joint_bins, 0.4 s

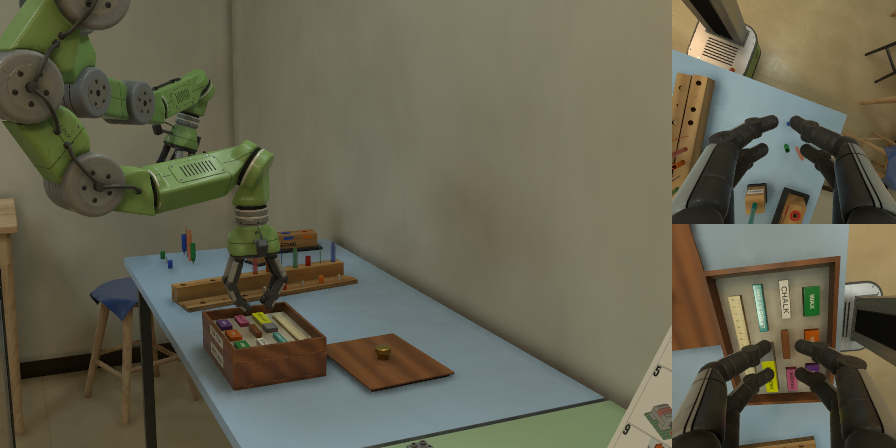R joints -19 -37 57 76 38 -116 -119, 367 -99 119, 3 0 -100, -100 6 -3, 25, tips 18 -21 147, 18 20 147, -18 20 147, -18 -20 146. L joints 48 10 58 33 104 151 -5, 344 562 240, -31 -4 -95, -32 95 6, 11, tips 18 13 147, 18 -14 147, -18 -26 147, -18 28 147. Torso joints 828. Base. Camera -33 -1438 572, 38 90 -21, 92 -38 1

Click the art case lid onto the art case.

142 148 136 97 126 129 215 56 128 128 128 128 128 128 128 128 128 128 128 128 128 128 128 128 128 128 128 23 128 128 128 128 128 128 128 128 128 128 128 128 128 128 128 128
